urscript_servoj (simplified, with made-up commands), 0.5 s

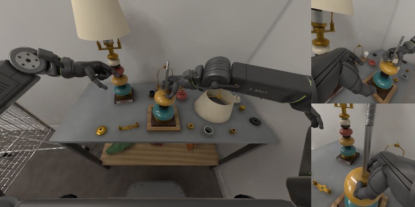R joints 97 53 -88 125 -101 46 -106, 453 -33 181, -17 57 -80, 96 29 1, 16, tips 14 19 91, 14 58 92, 6 38 53, -8 36 47, -18 35 43. L joints 62 71 -43 115 121 -55 29, 449 164 249, -27 -75 -61, -91 40 -8, 39, tips 13 -4 105, 12 -74 105, 6 -36 62, -8 -34 55, -18 -33 50. Torso joints 548. Base. Head 0 48. Camera 132 0 476, 67 0 -74, 0 -100 0
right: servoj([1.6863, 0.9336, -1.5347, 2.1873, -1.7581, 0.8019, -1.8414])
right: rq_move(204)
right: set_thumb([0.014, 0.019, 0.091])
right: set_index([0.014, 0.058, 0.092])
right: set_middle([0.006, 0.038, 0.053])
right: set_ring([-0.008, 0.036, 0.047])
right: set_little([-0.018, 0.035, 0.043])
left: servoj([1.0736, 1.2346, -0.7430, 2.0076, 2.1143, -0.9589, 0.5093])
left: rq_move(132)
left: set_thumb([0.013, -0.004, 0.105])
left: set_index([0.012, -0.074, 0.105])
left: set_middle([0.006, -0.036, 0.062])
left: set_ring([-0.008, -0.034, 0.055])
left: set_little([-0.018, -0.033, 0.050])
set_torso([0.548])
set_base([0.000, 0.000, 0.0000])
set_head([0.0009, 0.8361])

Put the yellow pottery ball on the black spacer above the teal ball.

right: servoj([1.6224, 0.9381, -1.5634, 2.1986, -1.8514, 0.7633, -1.8199])
right: rq_move(251)
right: set_thumb([0.014, 0.020, 0.090])
right: set_index([0.015, 0.056, 0.092])
right: set_middle([0.006, 0.037, 0.053])
right: set_ring([-0.009, 0.035, 0.047])
right: set_little([-0.018, 0.034, 0.043])
left: rq_move(131)
left: set_thumb([0.013, -0.003, 0.105])
left: set_middle([0.006, -0.037, 0.061])
set_base([0.000, 0.000, -0.0002])
